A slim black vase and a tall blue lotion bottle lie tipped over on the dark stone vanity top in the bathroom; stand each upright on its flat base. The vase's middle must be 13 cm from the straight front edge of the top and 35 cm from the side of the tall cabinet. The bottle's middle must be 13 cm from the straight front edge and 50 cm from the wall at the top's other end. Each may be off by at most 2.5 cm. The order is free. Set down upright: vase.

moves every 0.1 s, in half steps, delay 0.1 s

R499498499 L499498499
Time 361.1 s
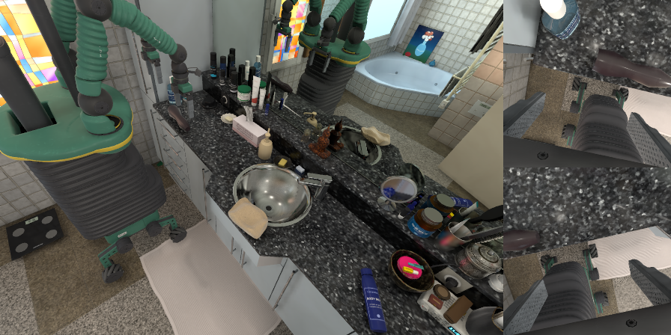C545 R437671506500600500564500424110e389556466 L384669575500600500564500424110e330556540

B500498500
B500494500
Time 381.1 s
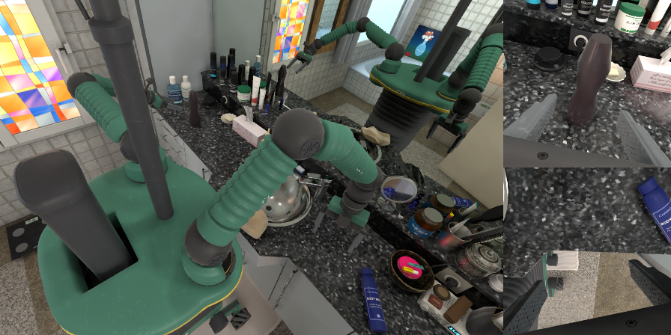C545 R591680346493598481586497448110e537569339 L418690547565554554564500423081e371612443

R581526428487476504500
R581530428487476504500
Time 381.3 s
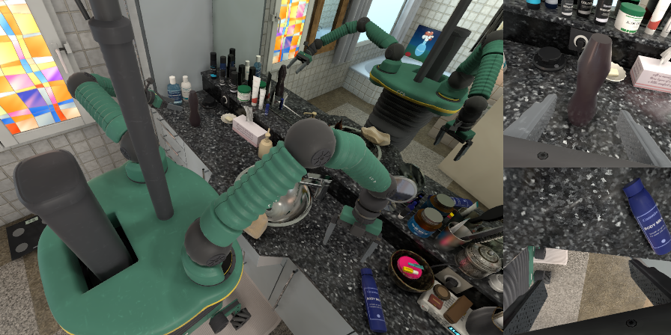C545 R598682341492597478589497454110e540572339 L418690547565554554564500423081e371612443

R582532429487476504500
R579538432487476504500
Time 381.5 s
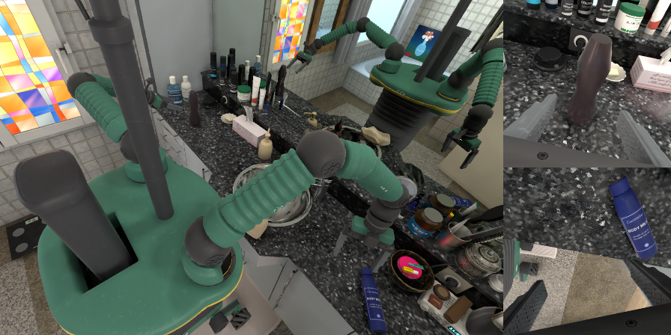C545 R606685333492596473593497462110e547578339 L418690547565554554564500423081e371612443

R575542434487476504500
R570544439489476503500
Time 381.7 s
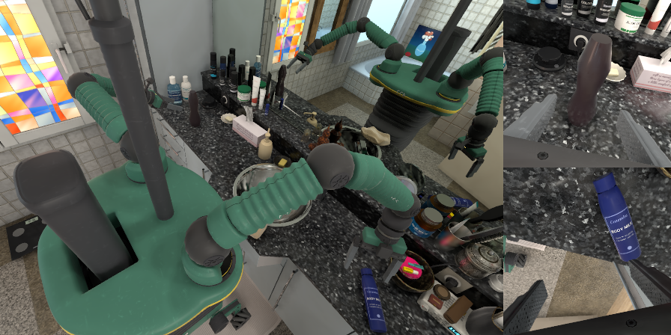C545 R614689326492594468595498470110e553585338 L418690547565554554564500423081e371612443

R561544448489480503500
R550542457490484502500
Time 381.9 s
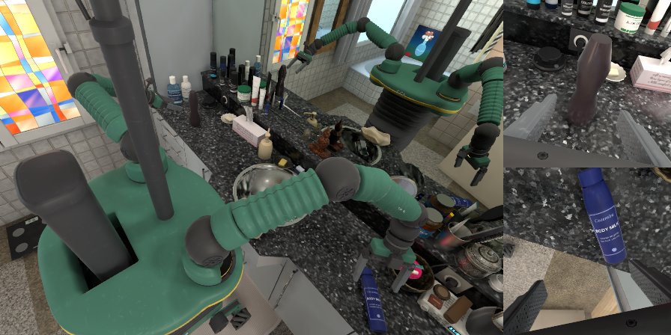C545 R623695319493592462598500480110e561596336 L418690547565554554564500423081e371613443

R542540465494486500500
R532534473
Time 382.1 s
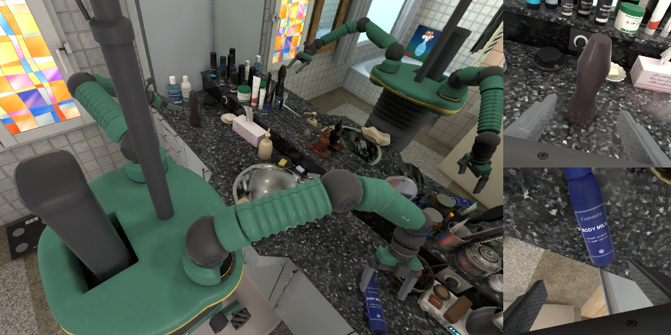C545 R627698315493591460599501484110e562600335 L418690547565554554564500423081e371613443

R524526478499496499500
R512514487
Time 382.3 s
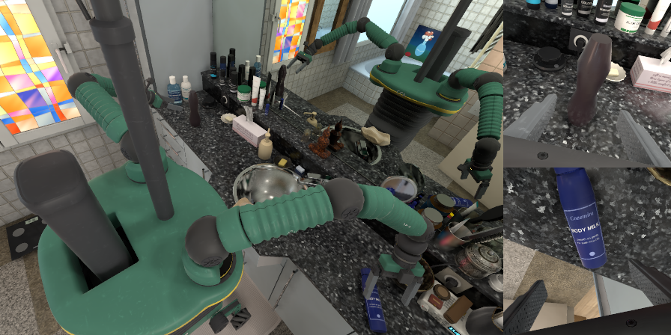C545 R630702313494591459599501488110e565605334 L418690547565554554564500423081e371613443

hold
hold
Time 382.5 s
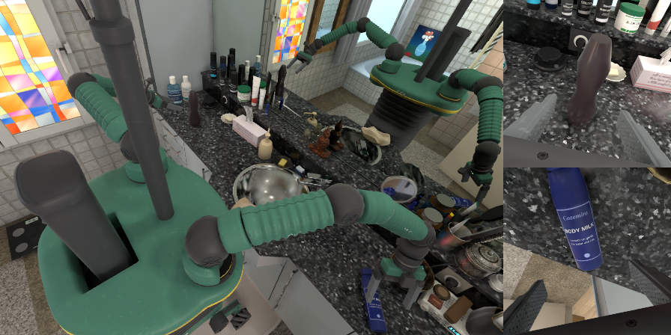C545 R632704311494591458599501488110e566608334 L418690547565554554564500423081e371613443

hold
hold
